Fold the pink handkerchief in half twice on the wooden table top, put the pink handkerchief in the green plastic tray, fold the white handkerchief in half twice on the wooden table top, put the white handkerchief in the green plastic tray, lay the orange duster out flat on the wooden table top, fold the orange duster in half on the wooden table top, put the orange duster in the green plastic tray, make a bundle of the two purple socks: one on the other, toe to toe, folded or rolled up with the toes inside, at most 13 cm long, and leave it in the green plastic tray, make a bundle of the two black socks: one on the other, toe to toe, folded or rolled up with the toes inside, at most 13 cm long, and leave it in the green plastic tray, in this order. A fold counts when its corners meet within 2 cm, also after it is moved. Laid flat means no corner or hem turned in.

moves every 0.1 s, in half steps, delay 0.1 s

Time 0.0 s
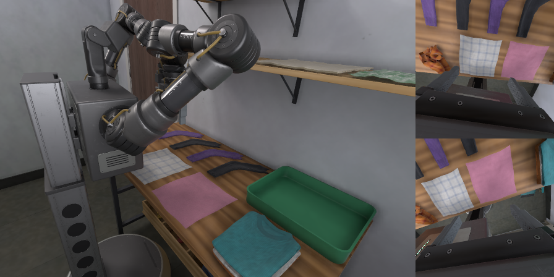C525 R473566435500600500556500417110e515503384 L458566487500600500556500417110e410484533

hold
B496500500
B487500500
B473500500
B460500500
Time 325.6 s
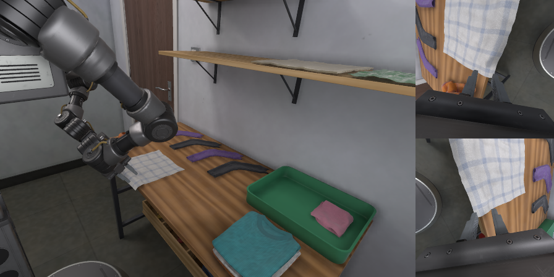C525 R428635441543582539561442554031e465560409 L395635477543582538439557446031e352555515

Le475528478
Le469532478
Le461534475
Le454536475
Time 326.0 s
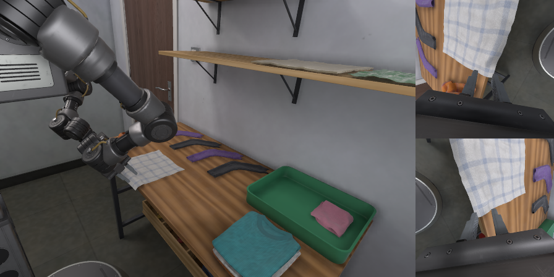C525 R428635441543582538561442554031e465560408 L395635477543582538439557446031e347561511

Le444538470
Le438536468
Le432536464
Le432534460
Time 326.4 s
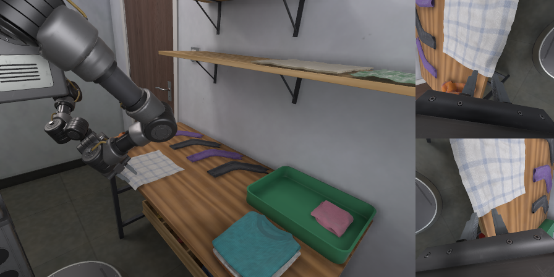C525 R428635441543582538561442554031e465560408 L395635477543582538439557446031e336568506

Le433534456
Le433530452
Le437528446
Le440526440
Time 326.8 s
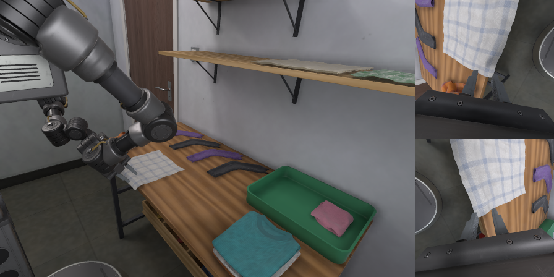C525 R428635441543582538561442554031e465560408 L395635477543582538439557446031e322574497

Le444526436
Le448524433
Le451522427
Le457518423
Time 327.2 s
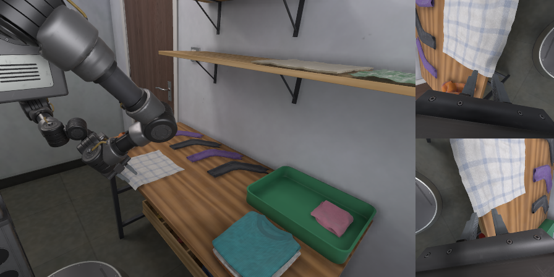C525 R428635441543582538561442554031e465560408 L395635477543582538438557446031e311579485

Le461516419
Le467514414
R496502498502500496507e502498502 L496502498504500496507e469508424
R489504491507500490500e506492506 L490504495509500491500e469500452
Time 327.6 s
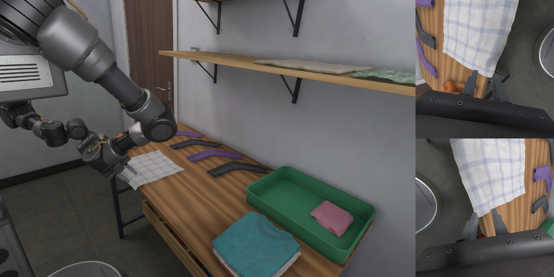C525 R428635441543582538561442554031e465560409 L395635477543582538439557446031e301583465

R485506485511500487500e499492512 L483506491513500487500
R483508483513500485504e487498515 L481508491513500485511
R481512483515500483500e469510514 L479514487515500481500
R481518481517500481500e455522507 L479518487517498479500
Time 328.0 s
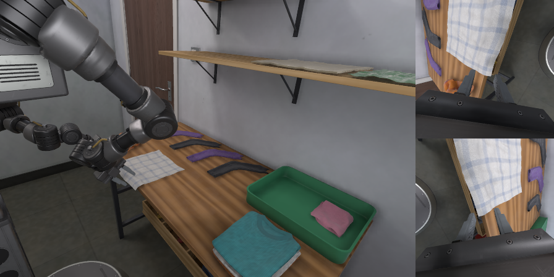C525 R425636438551574545555432549042e462559412 L392637476550574544444567451042e295582461

R483528485515500483500e452530499 L481528485517500481500
R489536489513500485500e454532491 L489534487513500485500
R500534500e473524488 L500534498509500491500
R509526509502500496500e493512488 L511526509
